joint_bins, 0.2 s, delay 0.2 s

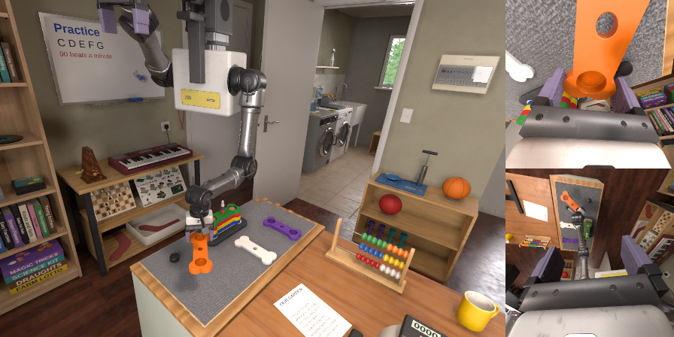R joints 124 -20 -108 20 -50 110 -138, 569 100 818, 0 0 -100, 0 -100 0, 94. L joints 6 2 -6 89 2 -95 40, 437 213 132, 1 0 -100, 56 -83 0, 75. Torso joints 718. Base. Camera 1116 670 763, -86 -33 -39, -38 92 6

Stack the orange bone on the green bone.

128 128 128 128 128 128 128 255 110 139 121 160 135 116 111 174 128 128 128 128
